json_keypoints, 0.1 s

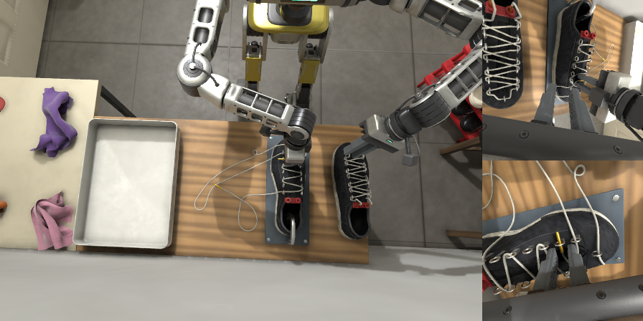R 505 -1 943, 22 0 -98, -98 0 -22, 16. L 504 148 1069, 29 -50 -81, -17 -86 47, 20. Base. Camera 687 -129 1866, -18 -2 -98, -5 100 -1
{"right": {"points": [478.2, -0.9, 1060.3, 522.1, -0.6, 947.1, 486.9, -0.7, 939.2]}, "left": {"points": [469.1, 208.3, 1166.4, 500.5, 130.7, 1078.2, 507.2, 165.4, 1059.2]}, "base": [0.0, 0.0, 0.000]}

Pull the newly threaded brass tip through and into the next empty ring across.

{"right": {"points": [478.3, -0.7, 1061.8, 522.2, -0.6, 948.6, 486.9, -0.8, 940.7]}, "left": {"points": [469.0, 208.3, 1166.5, 500.4, 130.7, 1078.2, 507.1, 165.4, 1059.2]}}
